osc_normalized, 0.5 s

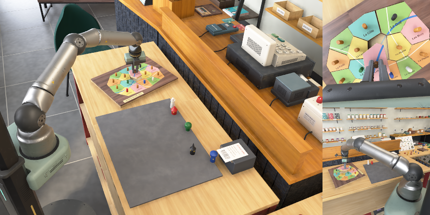R 748 -21 80, 11 13 -99, 72 -69 -1, 10. Base. Camera -535 -923 1134, 66 37 -65, 50 -87 1

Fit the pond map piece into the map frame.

[0.134, 0.085, -0.060, -0.001, 0.004, -0.168, 0.99, 0.000, 0.000, 0.000]
